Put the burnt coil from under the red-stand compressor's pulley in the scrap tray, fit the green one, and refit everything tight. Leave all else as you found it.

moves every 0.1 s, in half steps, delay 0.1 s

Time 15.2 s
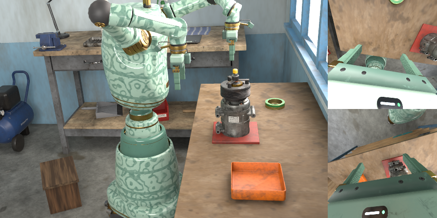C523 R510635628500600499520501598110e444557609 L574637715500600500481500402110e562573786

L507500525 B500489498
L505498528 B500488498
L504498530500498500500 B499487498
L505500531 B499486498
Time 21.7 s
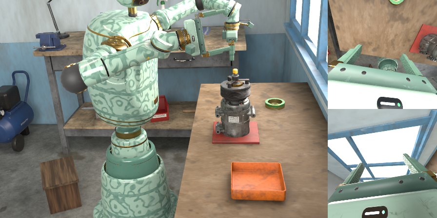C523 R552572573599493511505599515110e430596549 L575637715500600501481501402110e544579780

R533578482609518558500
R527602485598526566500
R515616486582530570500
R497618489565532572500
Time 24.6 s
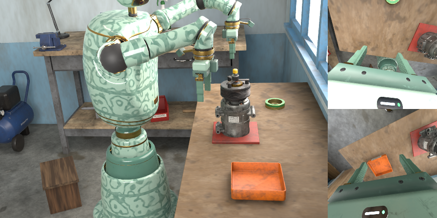C523 R529624568500600500546500589068e460581550 L574633708500600501477501403059e547574772

R500498500500544500462 L491444407500514500500
R500498500500516500500 L489448406498514499500
L490452404498514499500
L490460402498514499500
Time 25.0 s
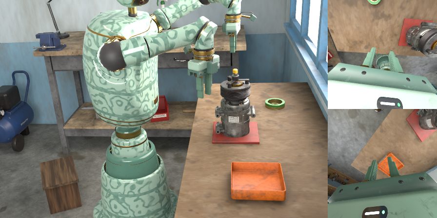C523 R530624568500600501569500572030e460580550 L572621687500600501467501406038e549566753

L489470399500514500500
L490480397500514500500
L491490396498514499500
L490498393498514499500
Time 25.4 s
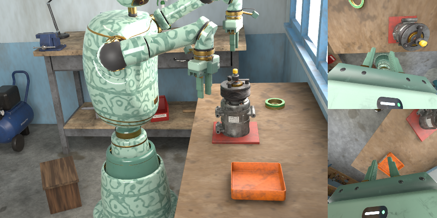C523 R530624568500600500569500573030e460580550 L569615665500600501457501410038e548564731

L490504393498514499500
L490508397498512499500
L493508413498510499500e475534407
L495506433498510499500e479542424
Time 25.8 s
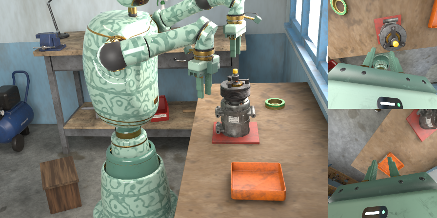C523 R530624568500600500569500573030e461580550 L567616642499600501448500414038e543570707

L498504464e487526458
Le498508487
L502498501
hold
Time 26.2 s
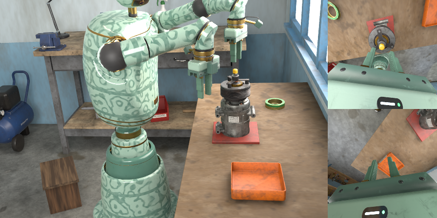C523 R530624568500600501569500573030e460580550 L566617635499600500446500416038e541573701

hold
hold
L499500502
hold
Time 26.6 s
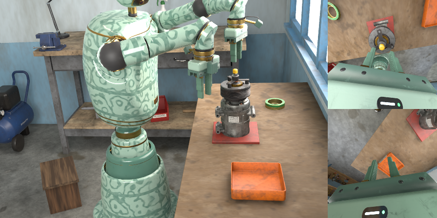C523 R530624568500600501569500573030e460580550 L566617635500600500446500416038e541573702

hold
hold
L495540504
L492578507501500498500
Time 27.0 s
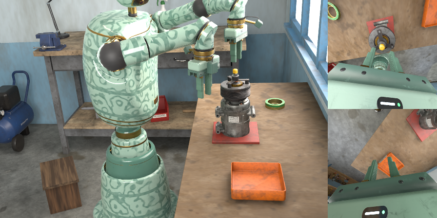C523 R529624568500600501569500573030e460580550 L566620635500600500446500416038e543575703

L494564506
L499528502
hold
hold
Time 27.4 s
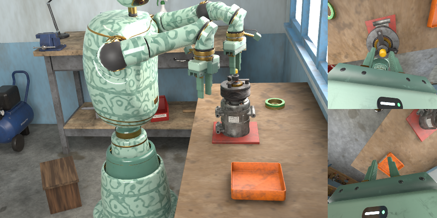C523 R530624568500600501569500573030e460580550 L565629635500600500446501416038e545579705

L499498502500500500470
hold
hold
hold
hold
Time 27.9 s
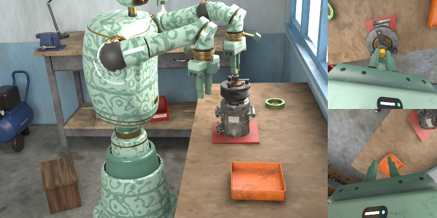C523 R530624568500600501569500573030e460580550 L565629635500600501446501416017e545579705

hold
L499486502
L499472502
L499454502498500499500
L499448506
L501458519
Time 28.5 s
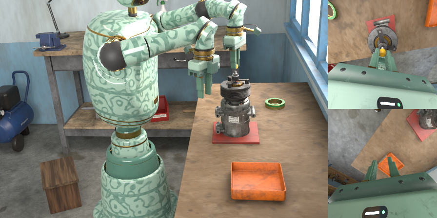C523 R529624568500600501569500573030e460580550 L565622636501600500446500416017e544575705

L505464540
L509480572
L512500599
L512516611
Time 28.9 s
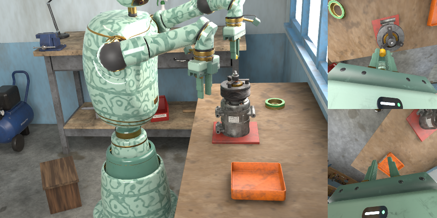C523 R530624568500600501569500573030e460580550 L568618650501600500446500416017e549571720

L512526608
L511546597
R500500504 L511566585
R512500528498504499500 L508586567
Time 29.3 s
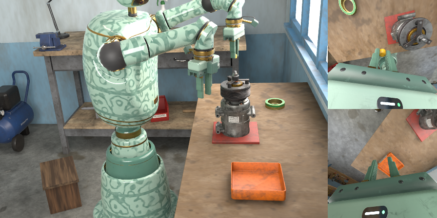C523 R530624568500600501569500573030e461580550 L570627671501600500446500416017e554577742

R526500554498510499500 L506598550
R538500578500514500500 L506604538
R546500593500518500500 L504606530
R549500600500520500500 L503608527
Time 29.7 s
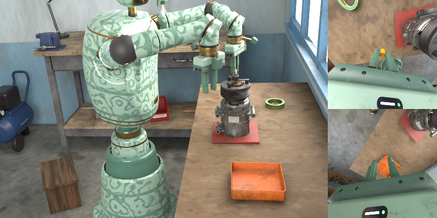C523 R538624584500600500576500565030e472574555 L572650680500600500446500416017e556591751

R549500600500518500500 L503606527e500576523
R549500600500518500500 L503606527
R549500600501520498500 L504606525
R549500600501520498500 L505606524
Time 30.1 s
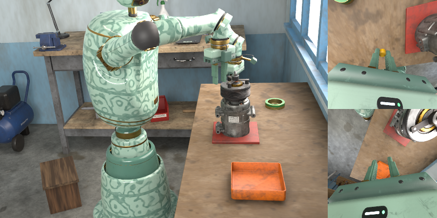C523 R549624605499600500584501554030e489567566 L572674686500600500445500416017e556607755

R549500600501518498500 L502606520
R551502601501518498500 L501592514
R549500600499518497500 L500572507
R541498586499516497500 L499548502
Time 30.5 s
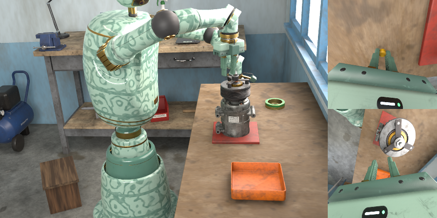C523 R561625627499600499591501541030e504564583 L573694689500600500445500416017e554619756

R531500566501514498500 L498528499
R517500535 L498512499
R506498510
R503498499
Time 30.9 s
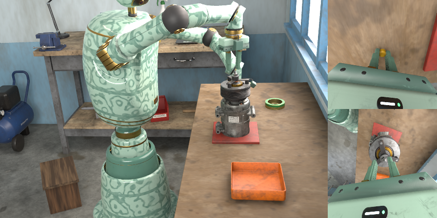C523 R565625636500600499593500536030e509563592 L573697689500600500446500416017e553621755

hold
hold
hold
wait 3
R506516497
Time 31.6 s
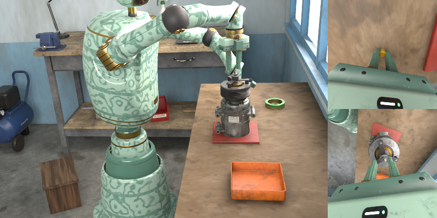C523 R565625636500600500593500536030e509563591 L573697689500600500446500416017e553621755

R512528495
R508526498 L498504499
R503518499 L498502499
L498500499
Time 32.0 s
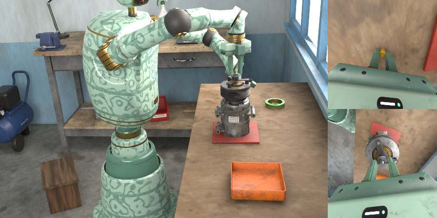C523 R567630635500600500593500536030e511566591 L573697689500600500446500416017e553621756

hold
R497498501502502501478 L498500499500500500520
hold
R500500500500500500500 L500500500
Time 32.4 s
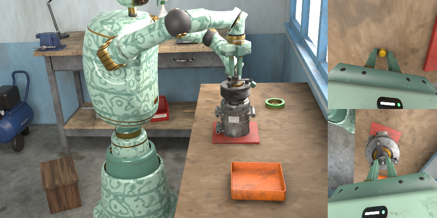C523 R567630635499600500594500535016e510567591 L573698689500600500445500416037e553621755

hold
hold
hold
R502500501500452500500 L500470500
R502500501500406500500 L506442501499496497540
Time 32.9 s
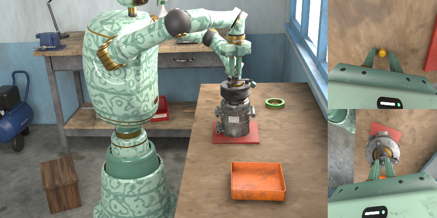C523 R566630635499600500588501548016e511568590 L573695689501600500445500416037e554620756

R502500501503390499500 L533434507496488491540
R502500501503386499500 L563442515492480486540
R503500502502386501500 L587466522491476483532
R503498502502386501500 L601494526492474482500
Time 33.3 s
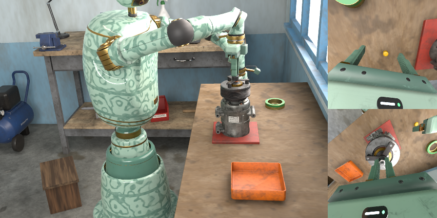C523 R566630635499600499523501597016e513576588 L585684691510599496457500410109e554614760

R503498502503386499500 L609508528491476479500
R503498502503386499500 L609510528491476479500
R505498503503386499500 L609508528494476478500
R505498503503386499500 L606508529496476479500
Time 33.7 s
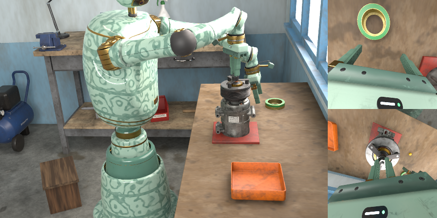C523 R566630635500600499442501581016e514584586 L609685697526596494475500403109e554616758

R504498505503388499500 L590508524497482485500
R504498505503386499500 L571506520499490490500
R504498505504386500500 L540504511499496495500
R504498505503386499500e508546507
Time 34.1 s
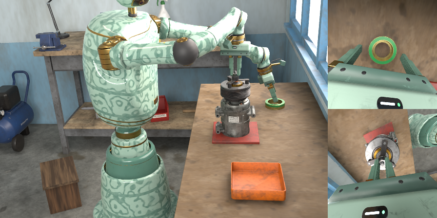C523 R566630634500600499400500510016e516592586 L624686701533594495484500401109e554618752

R504498505503386499500
R504498505503388499500e505528507
R504498505503388499500e502512504
R504498505503386499500e502504504
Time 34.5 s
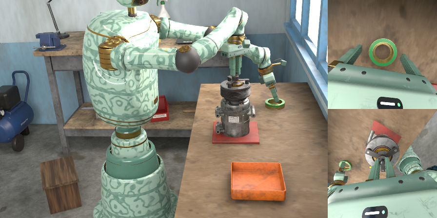C523 R566630634500600500427500432016e517598588 L624687701534594495484500401109e554618752

R502498504503386499500e502502501
R502498504503386499500e500502500
R502498504503386499500e500502500
R502498504503388499500e502500504
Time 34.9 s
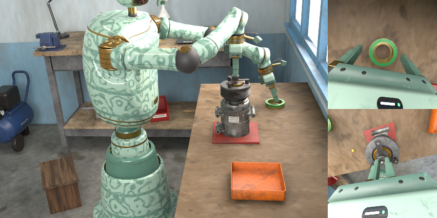C523 R566630635500600500504500400016e517598588 L624687701534594495484500401109e554618752

R502498504503388499500e500500500
R502498504503394499500e500498500
R502498504501432498500
hold
